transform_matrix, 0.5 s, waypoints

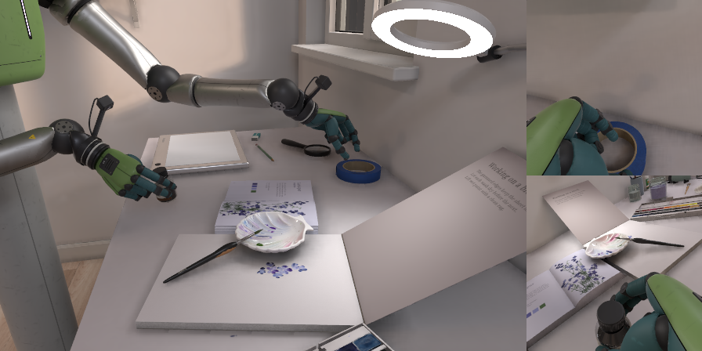R 390 46 64, 54 55 -64, 71 -70 1, 36, tips 15 20 124, 23 70 125, 6 72 126, -10 40 58, -21 40 53. L 769 293 80, 51 -16 -84, -45 -89 -10, 23, tips 15 -21 124, 15 -73 125, 6 -43 74, -10 -40 66, -22 -39 60. Camera 788 -635 385, -24 90 -37, 97 24 -3
right matrix: 0.440 0.715 0.543 0.390 0.458 -0.699 0.549 0.046 0.772 0.007 -0.636 0.064; gripper: 0.036; thumb: 0.015 0.020 0.124; index: 0.023 0.070 0.125; middle: 0.006 0.072 0.126; ring: -0.010 0.040 0.058; little: -0.021 0.040 0.053
left matrix: 0.731 -0.450 0.513 0.769 -0.433 -0.887 -0.162 0.293 0.528 -0.104 -0.843 0.080; gripper: 0.023; thumb: 0.015 -0.021 0.124; index: 0.015 -0.073 0.125; middle: 0.006 -0.043 0.074; ring: -0.010 -0.040 0.066; little: -0.022 -0.039 0.060

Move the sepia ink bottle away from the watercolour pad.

right matrix: 0.386 0.789 0.478 0.360 0.504 -0.615 0.606 0.103 0.772 0.007 -0.635 0.048; gripper: 0.021; thumb: 0.016 0.033 0.122; index: 0.023 0.064 0.124; middle: 0.006 0.063 0.123; ring: -0.010 0.041 0.057; little: -0.022 0.042 0.051
left matrix: 0.730 -0.451 0.514 0.769 -0.433 -0.887 -0.162 0.293 0.528 -0.104 -0.843 0.080; middle: 0.006 -0.044 0.074; little: -0.021 -0.039 0.059
